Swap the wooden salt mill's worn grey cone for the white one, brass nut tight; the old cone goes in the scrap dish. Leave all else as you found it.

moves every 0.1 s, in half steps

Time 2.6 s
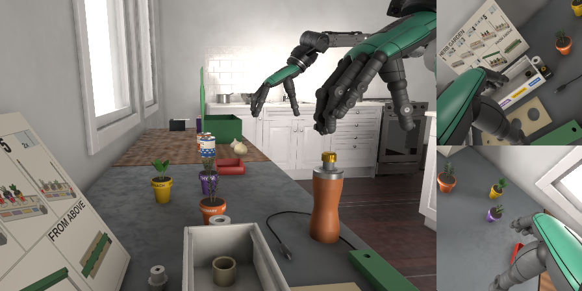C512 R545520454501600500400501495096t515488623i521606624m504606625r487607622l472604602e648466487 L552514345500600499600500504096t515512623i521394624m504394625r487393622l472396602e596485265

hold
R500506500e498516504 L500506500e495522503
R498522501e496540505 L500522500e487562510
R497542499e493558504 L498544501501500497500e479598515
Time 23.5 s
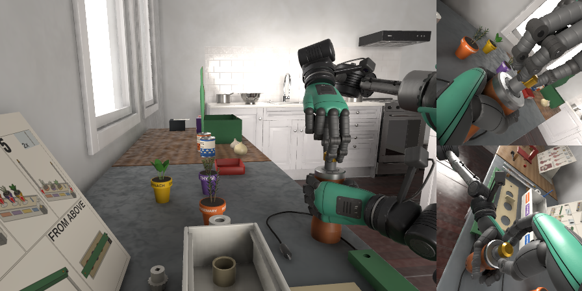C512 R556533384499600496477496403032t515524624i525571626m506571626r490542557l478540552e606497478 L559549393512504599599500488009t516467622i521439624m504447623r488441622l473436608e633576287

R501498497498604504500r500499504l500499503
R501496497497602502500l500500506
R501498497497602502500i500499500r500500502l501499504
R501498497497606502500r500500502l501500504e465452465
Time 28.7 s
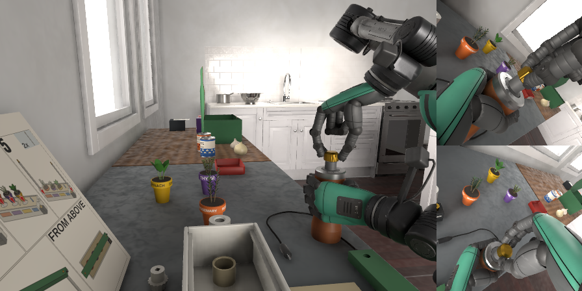C512 R557532384495600504432494573022t515529625i524565626m507566626r490540566l479539560e591465444 L559549393512504599599501488010t516467623i521439624m504447623r488441622l473435608e634576287

R502500499501498497500t501514496i499491498m499491497l501500497
R502500499501464497500t501514496r500500497
R501500502501416497500r500500497l501501497e535520582
R500500504502384499500
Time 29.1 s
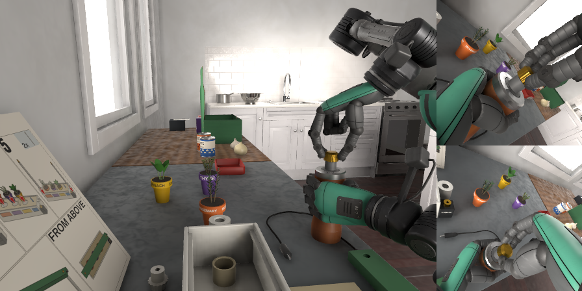C512 R557532383496600502415495553019t516530624i525564626m505564625r490540562l479539556e594467451 L559549393512504599599500488010t516467623i521439624m504447623r488441622l473435608e634576287

R500498504502374499500r500500497l500500498
R499500503502376499500t500513496r500500497l500500498e570580619
R499500503503382501500
R499500503503390501500i498492497r500501498l500501498
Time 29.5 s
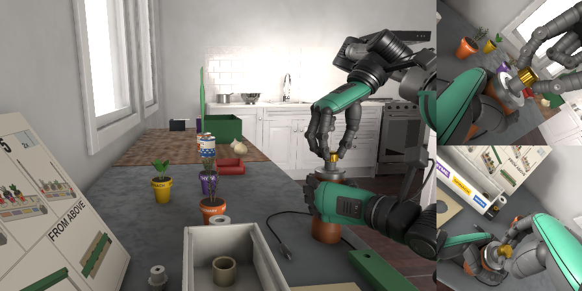C512 R557532384496600499402496480019t516530624i525564626m505564625r490540559l479540554e607481474 L559549393512504599599500488010t516467623i521439624m504447623r488441622l473435608e634576287

R498500501502396499500
R498500501501398497500e519538524
R498500501499400498500t499513496m501493498r500501499l500501499
R498500501499402498500e475538497
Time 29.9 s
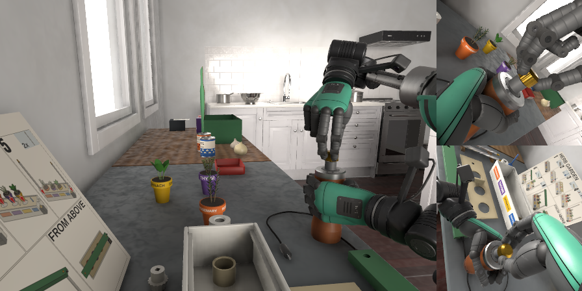C512 R557532384497600497441496420019t516530624i524564625m505564625r490541558l479541552e611490479 L559549393512504599599501488010t516467623i521439624m504447623r488441622l473435608e634577287

R497500502499398498500e452550482 Le499498498
R497500502499388498500i499492498r499501499
R497500499499378498500
R497500499502374499500
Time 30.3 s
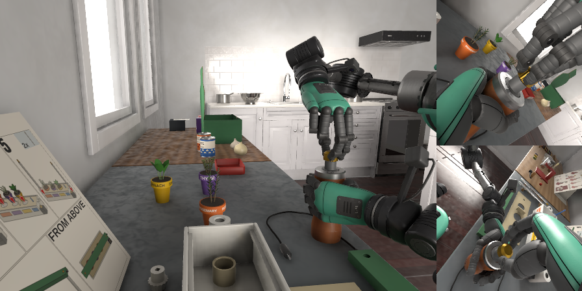C512 R556532384501600495522495403019t515530624i524564625m506564626r490542556l478542551e598497473 L559549393512504599599500488010t516467623i521439624m504447623r488441622l473435608e634576287

R497500499502388499500t500509498i499495499m500495498
R497498499500434500500t500502500i500499500m500499500
R500500500500490500500t500499500i500501500m500501500
R502500503501556502500i500502500m500502500e540492543
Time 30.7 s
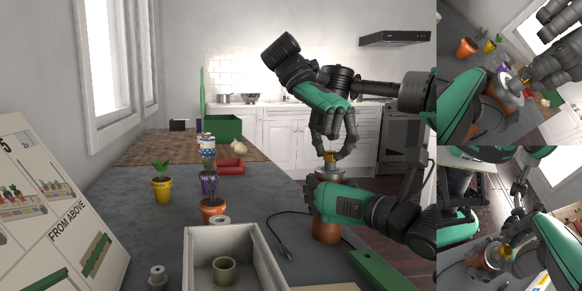C512 R556532384503600496566495425022t515528625i525564626m506565626r490542556l478542551e588499463 L559549393512504599599500488010t516467623i521439624m504447623r488441622l473435608e634576287

R504500502501604502500t500499500i500503500m500502500
R503498501498624501500t500498500i500503500m500503500
R502498499498624501500t500495500i500505500m500505500r500500502l500499501e583488564
R502498499497616502500i499504500r501497503l500498504 Lt501484495l498503500
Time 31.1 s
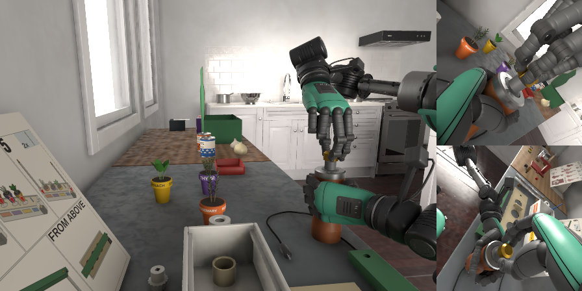C512 R556532384500600497494497400028t515526624i525568626m506569626r490542557l478541552e603497476 L559549393512504599599500488010t516467623i521439624m504447623r488441622l473435608e633576287

R503498498497608502500r500499506l500499503
R503500498497604502500m500500499r500499504l501498503
R501498497498602504500r500500503l501499504
R501496497498602504500r500500502l501499504e483462480
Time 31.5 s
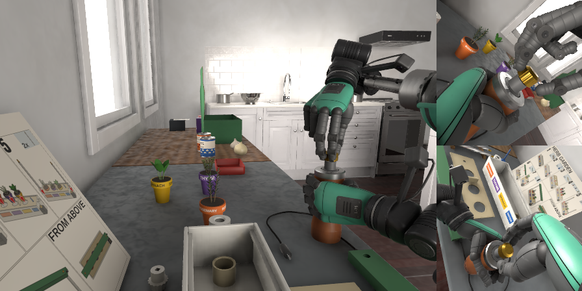C512 R557532384497600497434496425033t515523624i524571626m506571625r490540562l478539555e609494479 L559549393512504599599501488009t516466622i521439624m504447623r488441622l473435608e633576286

R501498497498608501500r500500502l500501503
R501498497498614501500r500500502l500500502
R500498496498620501500r500500502e422432409
R500498496499624503500t500503500i500496500m500498500r500500502
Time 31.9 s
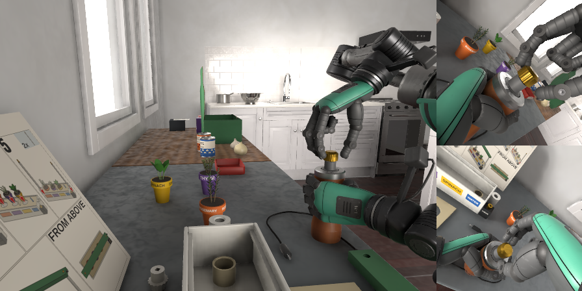C512 R557532384496600499400496492033t515523624i524571626m506571625r490540564l478539559e598483468 L559549393512504599599501488009t517466622i521439624m504447623r488441622l473435608e633576287

R501500495500626500500t500508500i500491500m500492500e436422371 Lt499485496l500504500
R502500496502616499500t500504500i500496500m500497500e469406371
R502498499503576501500t501504499i500498499r500500499l500501499e496426412
R503498501503532501500t501507498i499497498m500498498r500500497l501500497
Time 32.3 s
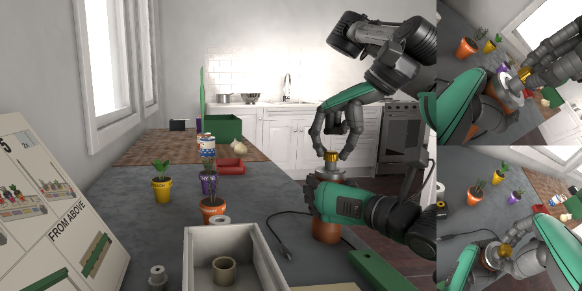C512 R557532383496600503430495571024t515528624i524567626m507568625r490540566l478539559e591467445 L559549393512504599599501488010t516467623i521439624m504447623r488441622l473435609e634576287

Rt501511497i499494498m500495498l501500497
Rt501507498i499495499m500496499r500500497l501501497
R501498502502492499500t501507498i499494499m499496499r500500497l501501497
R501500502502450499500r500500497
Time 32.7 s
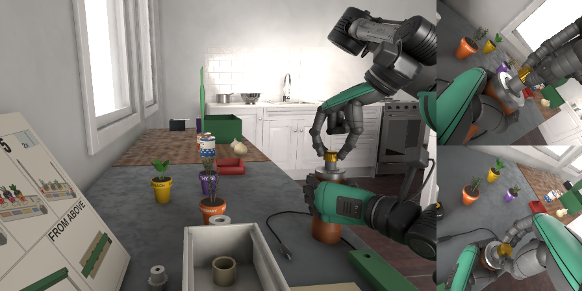C512 R557532383496600504431495572021t516531623i524567625m506567625r490540562l479540556e591467444 L559549393512504599599501488010t516467623i521439624m504447623r488441622l473435609e634576287

R499500503502406499500t500510497i499491498m500494498r500500497l500500498e540526593
R500498504502380499500r500501497l500500498
R500498504502374499500l500500498e569568626
R498500504502378499500r500501498l500501498
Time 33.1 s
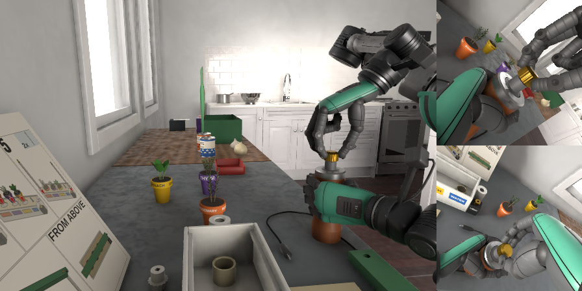C512 R557532384496600501400496505019t516531623i524565625m506566624r490541558l479540553e600475465 L559549393512504599599501488010t516467623i521439624m504447623r488441622l473435609e633576287

R499500503500384500500
R499500503500392500500e553566561
R497500502500398500500t500511497i498493498r499501499l500501499
R498500501500400500500
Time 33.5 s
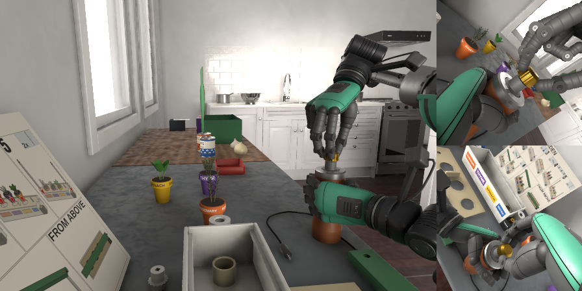C512 R557532384497600498425496434019t515531623i524565625m506566624r490541557l479541552e611489479 L559549393512504599599501488010t516467623i521439624m504447623r488441622l473435609e634577287

R498500501500402500500
R497500499500402500500r500502499e468538494 Lt499484495i500504500l500504499
R496500500499396498500e445548475
R497500502501384497500
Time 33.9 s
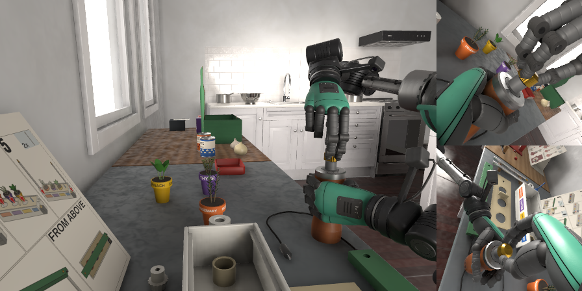C512 R557532384499600496485496401020t515531623i524565625m506565624r490543556l478542551e605497477 L559549393512504599599501488010t516467622i522437625m504447623r488441622l473436608e634577287

R497500502502376499500 Li499507498l500503500
R497500499500372500500e412506420
R499500498499400498500t500506498i500497499m500498499
R500500500500448500500t501500500i501500500m500499500
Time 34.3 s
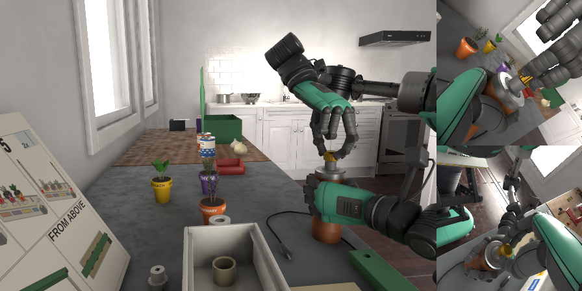C512 R556532384503600496563495422020t515530623i524565625m506566624r490543556l478542551e589499464 L559549393512504599599501488009t516466622i521438624m504447623r488441622l473436608e634576287

R501500502500512500500t500499500i500501500m500501500
R502500503501572502500t500499500i500502500m500502500e551492553
R504500502501612502500t500499500i499503500m500503500
R503498501498626501500t500498500i500503500m500503500
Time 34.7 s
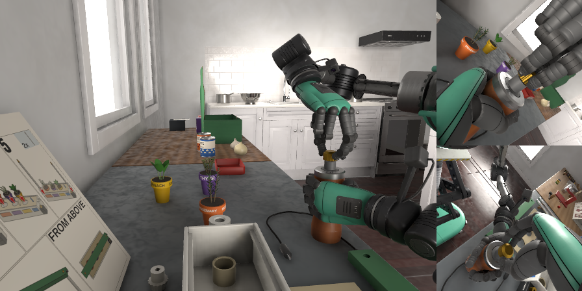C512 R556532384501600496531496405024t515528624i524567625m506568625r490543556l478542551e596498471 L559549393512504599599500488009t516466622i521438624m504447623r488441622l473436608e633576287

R502498499497624502500t500497500i500503500m500503500
R502498499497614502500m500502500e561486538
R501498497497606502500t500497500i500502500m500500501r500500503l500499501
R501498497497602502500r500499504l501498505
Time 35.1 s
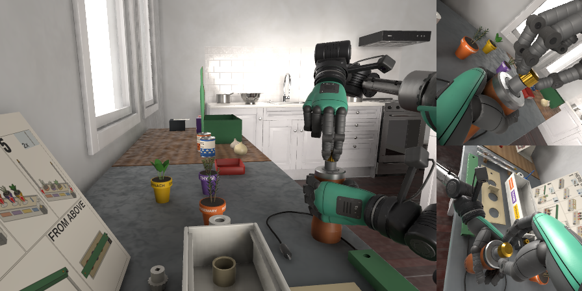C512 R557532384498600496452496413030t514526624i524570625m506571625r490543556l478542551e609496480 L559549393512504599599501488009t516466622i521438624m504447623r488441622l473436608e633577287

R501496497498602504500t501497501m500500501r500497507l500498504
R502496496499606503500r500498504l501498504e471462475
R501496497497610502500l501498503
R500498496497614502500r500500502e432436426
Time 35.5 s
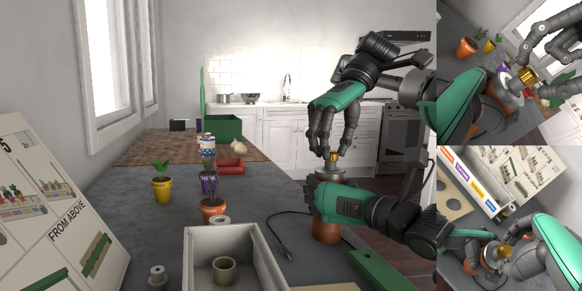C512 R557532384496600498405496468033t515523624i524571625m506571626r490541562l479538556e604490475 L559549393512504599599501488009t516466622i521438624m504447623r488441622l473436608e633577287

R500498496498620501500l500500502
R502498496500624500500t500505500i500496500m500494499r500499503l500501502e423426381 Ll499503500
R502502496500626500500t500511500i500490500l500501502e450406367
R501500497503608501500t500511500i500489500m500494500e482400378
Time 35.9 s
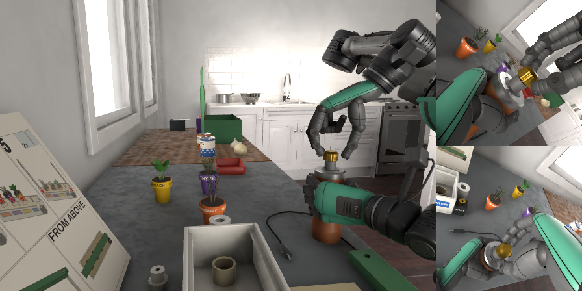C512 R557532384496600501415496552025t515527625i524567626m506567625r490540565l479539559e591474454 L559549393512504599599501488009t516466622i521438624m504447623r488441622l473436609e633577287

R502498499503562501500t500505500i500501500m499500500
R503498501502522499500t500502499i499498499m500498499
Rt501507497i498495498m500496498r500501499l500501499
Rt501512496i498490498m500493498r500500497l501500497
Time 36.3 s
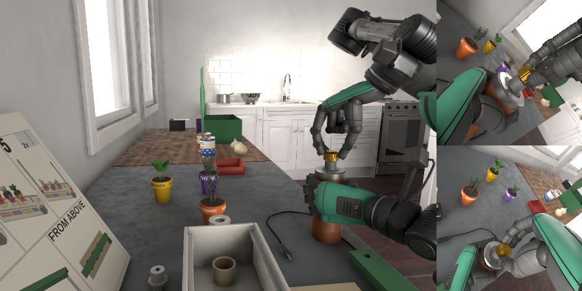C512 R557532384496600504432495574021t515530624i524567626m506566625r490540566l479539559e590467444 L559549393512504599599501488009t516466622i521438624m504447623r488441622l473435609e633576287

R500500500500480500500t501513496m500494498e510498517
R500500500502436499500t501513496i499490497m500494498r500500497l501500497
R499498503502396499500r500500497l501500497e546532603
R499498505502378499500r500500497
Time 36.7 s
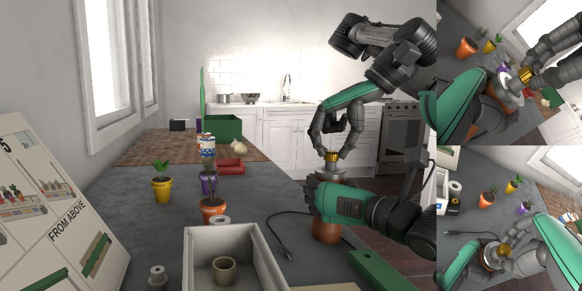C512 R557532384496600502409495542019t515531624i524565626m506564625r490540562l479539556e595470455 L559549393512504599599501488009t516466622i521438624m504447623r488441622l473435609e633576287

R499498505502376499500r500500497l500500498e572570623
R499500503502380499500
R498500501500386500500r500501497l500501498
R498500501500392500500
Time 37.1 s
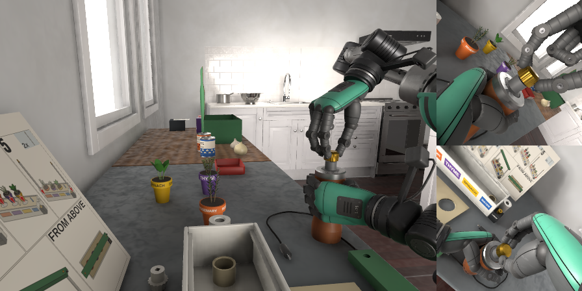C512 R557532384496600499409496460019t515531624i525565625m506564625r490540559l479539553e608484476 L559549393512504599599501488009t516466622i521439624m504447623r488441622l473435609e634576287

R498500501500398500500e529544532
R498500501500402500500t502513496r499501499l500501499
R498500501499402498500e487530501
R498500501499400498500e461538489
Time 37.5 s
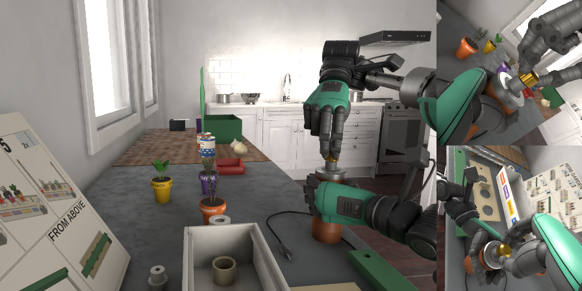C512 R557532384498600496456496410019t515531624i525565625m506564625r490541557l479541552e610492479 L559549393512504599599501488009t516467622i521439624m504447623r488441622l473435609e634576287

R498500501502392499500t503513496r500501499l500501499
R498500501502382499500
R500498500502374499500
R499500498499376498500t502511497i498493498m500495498r500501500e414506419
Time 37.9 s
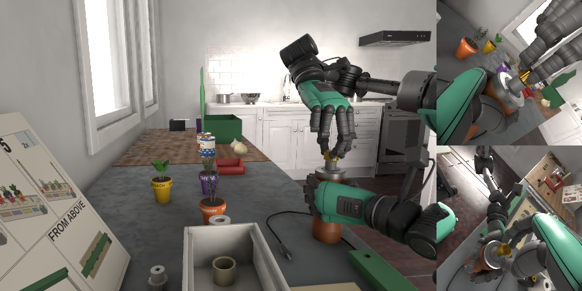C512 R556532384501600496524496403019t515531624i525565625m506564625r490542556l478542551e596497470 L559549393512505599599501488009t516467622i521439624m504447623r488441622l473435609e634577287

R500500500499414498500t501505499i499497499m500498499
Rt500500499i500501500m500501500r500499500
R502500503503532501500t500499500m500502500r500499500
R502500503501588502500t500499500i501502500m500502500e561492562
